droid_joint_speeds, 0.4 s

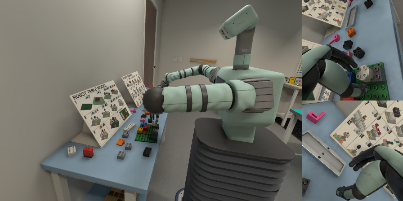R joints 27 93 -36 101 84 -46 43, 487 -469 102, 0 1 -100, 100 -3 0, 46, tips 12 10 104, 17 68 105, 3 69 105. L joints 86 32 -90 105 63 -55 71, 427 -78 67, -1 -1 -100, -61 79 -1, 38, tips 13 -13 104, 18 -63 106, 3 -64 105. Torso joints 256. Base. Camera 291 714 483, 19 -92 -33, -97 -22 5

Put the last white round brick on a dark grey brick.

[0.19, -0.36, -0.05, -0.89, 0.28, -0.04, -0.60, 0.42, 0.000, 0.000, 0.000, 0.000, 0.000, 0.000, 0.000, 0.000, 0.000, -0.05, 0.65, -0.02, 0.51, -0.08, -0.01, 0.12, 0.42, 0.000, 0.000, 0.000, 0.000, 0.000, 0.000, 0.000, 0.000, 0.000, 0.001, 0.000, 0.000, 0.000]
